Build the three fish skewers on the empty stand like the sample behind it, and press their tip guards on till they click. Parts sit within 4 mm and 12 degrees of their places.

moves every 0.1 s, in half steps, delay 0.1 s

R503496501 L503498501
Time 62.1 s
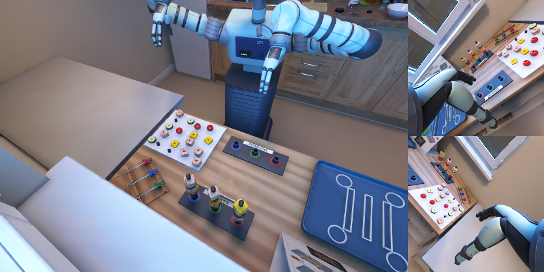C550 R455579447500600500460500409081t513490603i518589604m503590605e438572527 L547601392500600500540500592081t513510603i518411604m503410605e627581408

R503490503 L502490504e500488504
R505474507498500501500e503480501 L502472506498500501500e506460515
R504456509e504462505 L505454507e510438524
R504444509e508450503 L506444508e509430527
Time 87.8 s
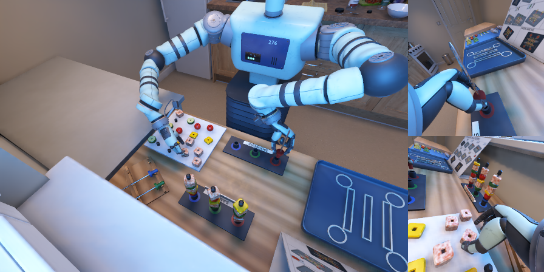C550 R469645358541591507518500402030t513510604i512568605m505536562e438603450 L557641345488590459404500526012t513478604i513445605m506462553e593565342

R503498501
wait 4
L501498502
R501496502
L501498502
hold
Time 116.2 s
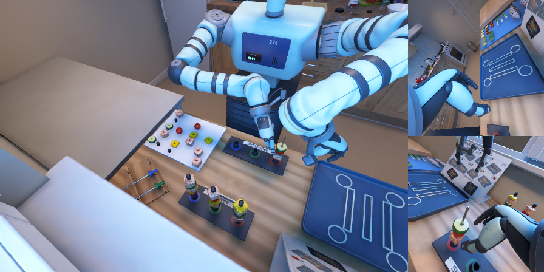C550 R547632348538592491482498402030t513510604i513567606m506537556e470595410 L567609316499600505400500496027t513488605i512434606m506463562e605545348

R420502558505476496500t500501500m500500505
R417506566507470495500
R416508568508468494500
R415506566510468493500
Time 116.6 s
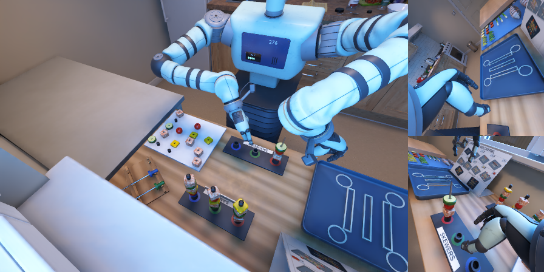C550 R529634360541591502501502400030t513510604i513568606m506536562e452595424 L567609316499600505400500496027t513488605i512434606m506463562e605545348

R415506566512470493500
R415506566511470495500
R417506566508470499500
R418506567504470500500
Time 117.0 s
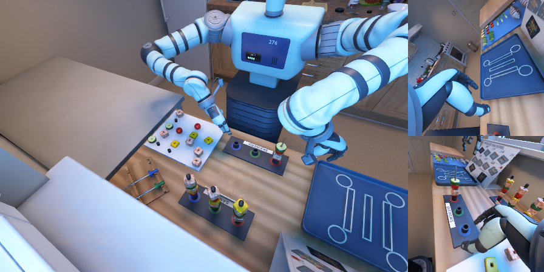C550 R508636377542589520526509404030t513510604i513568606m506536562e437592448 L567609316499600504400500496027t513488605i512434606m506463562e605545348

R418506567502472504500
R419506569499474507500
R420506568492474508500
R420506568489474509500
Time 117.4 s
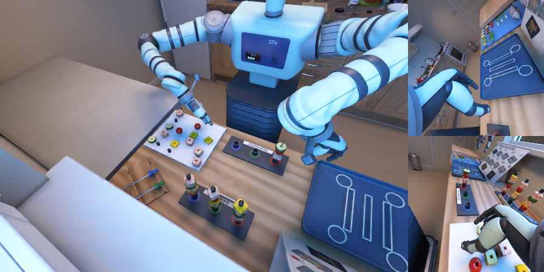C550 R491637389535590525542509410030t513510604i513568606m506536562e433591462 L567609316500600504400500496027t513488605i512434606m506463562e605545348

R419506569487476510500
R419506569487476510500
R420508568486476508500
R423508565486478508500
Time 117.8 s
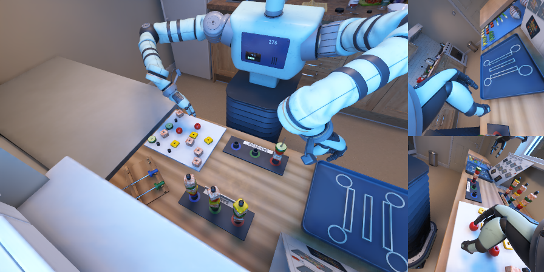C550 R471640406523595519559502419030t513510604i513568606m506536562e432586486 L566609317500600504400500496027t513488605i512434606m506463562e605545348

R436514553490478507500
R454522541495480504500
R477520523499488503500
R492514508501494502500
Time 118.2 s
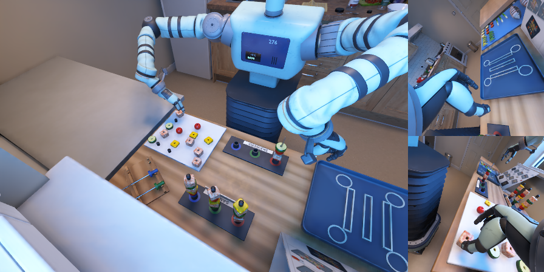C550 R460644414518597517569500427030t513510604i513568606m506536562e433584493 L566609317500600504400500496027t513488605i512434606m506463562e605545348

R501508502501496502500
hold
R503496501
hold
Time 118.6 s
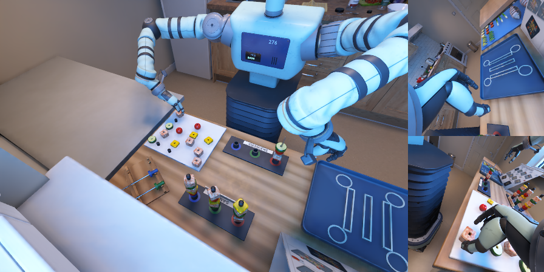C550 R459646415517597517570500429030t513510604i513568606m506536562e433586492 L566609316500600504400500496027t513488605i512434606m506463562e605545348

hold
hold
R504498498
hold
R504496500
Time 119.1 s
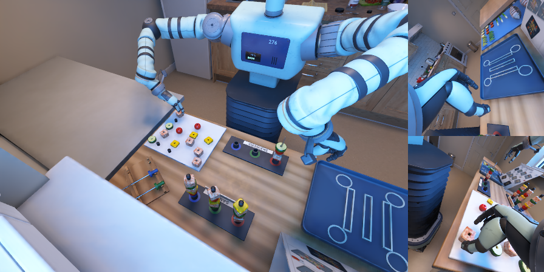C550 R460646414517597517570500429030t513510604i513568606m506536562e433586492 L566609316500600504400500496027t513488605i512434606m506463562e605545348

hold
hold
hold
R503514501t500505500i500495500
R502528499498502501500
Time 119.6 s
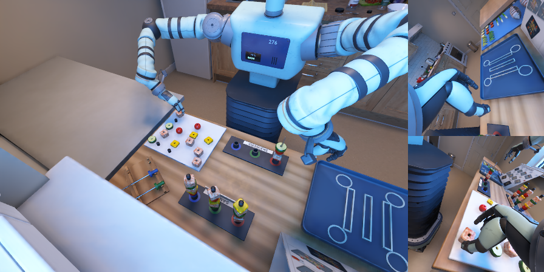C550 R460646414517597517570500429029t513510604i513568606m506536562e433587492 L566609317500600504400500496027t513488605i512434606m506463562e605545348

R502524499t500505500i500495500
R503516501t500504500i500494500
Rt500504500i500494500
Rt500504500i500494500
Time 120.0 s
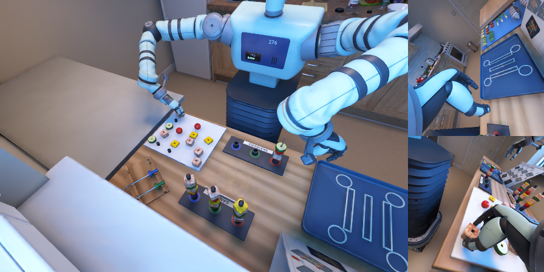C550 R460651414517597517570500428021t513516604i513562606m506536562e433589492 L566609316500600504400500496027t513488605i512434606m506463562e605545348

R503496501t500504500i500494500
Rt499500500i500498500
Rt500504499i501495498
R503494501t500508498i501491497m500500497
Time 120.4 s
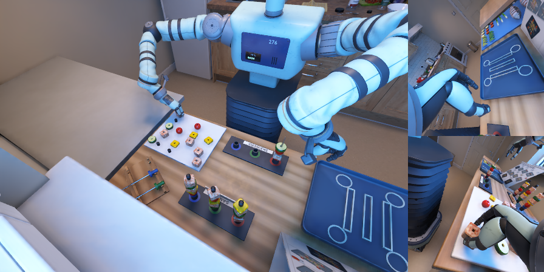C550 R460651414517597516570500428017t513517605i513557606m506536562e433589492 L566609317500600504400500496027t513488605i512434606m506463562e605545348

R504476500i501492498
R507456497500502500500t500509498
R524452485500508500500t501508499m500500497
R544458471500516500500
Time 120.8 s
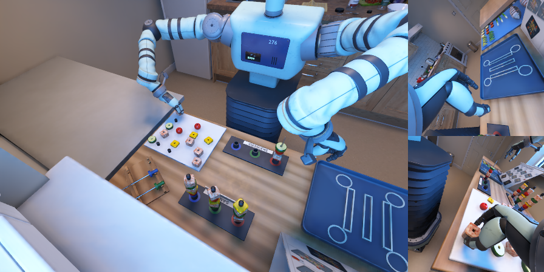C550 R461646413517597516568500427014t513519604i513556605m506536559e433586492 L566609317500600504400500496027t513488605i512434606m506463562e605545348

R562464456500524500500m500500497
R575466447499530498500
R582466442499532498500m500500497
R584466441500532500500
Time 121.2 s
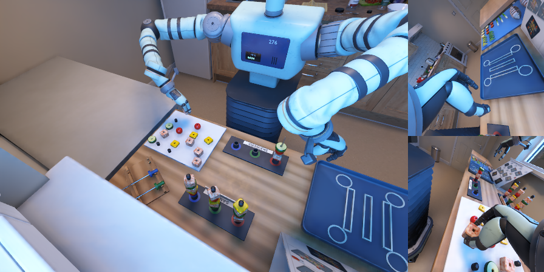C550 R473639405520597514556500417014t513519604i513556605m506537556e432586487 L566609317500600504400500496027t513488605i512434606m506463562e605545348

R584466441498532501500
R586466442497534499500
R586466442499534498500m500501499
R584466441500532500500
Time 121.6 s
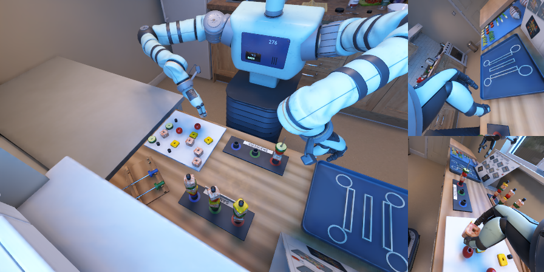C550 R491632391522597508534500406014t513519604i513556605m506537554e432587470 L566609316500600504400500496027t513488605i512434606m506463562e605545348

R584466441498532501500
R584466441497534499500
R584466441497534499500
R584466443500534500500
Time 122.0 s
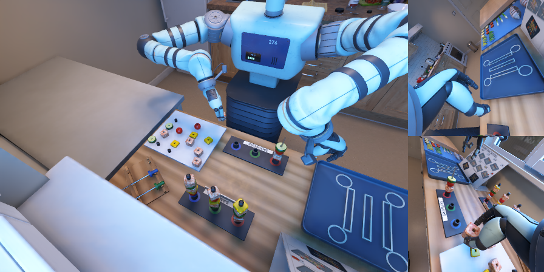C550 R510625378524597503510500400015t513519604i513556605m506538553e438586446 L567609316500600504400500496027t513488605i512434606m506463562e605545348

R584466443500534500500
R584466443498534501500
R582466443498534501500
R582468443500532500500
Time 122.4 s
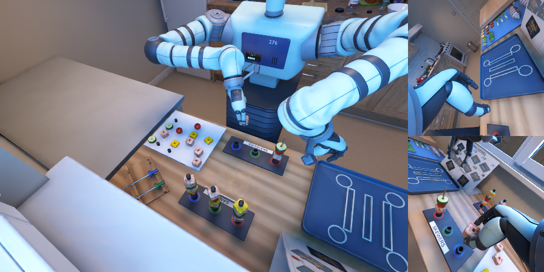C550 R528618365524597496484500401015t513519604i513556605m506538553e454578421 L567609316500600504400500496027t513488605i512434606m506463562e605545348

R584472443499532498500
R582478443497532499500
R569490451498528501500
R552496463500522500500
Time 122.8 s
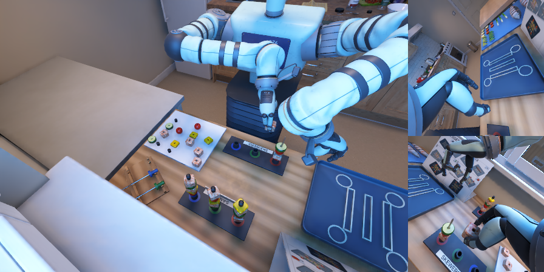C550 R547613351522597491461500408015t513519604i513556605m506538553e477569406 L567609316500600504400500496027t513488605i512434606m506463562e605545348

R532500478499514498500
R516500491499508498500
R506498498
hold
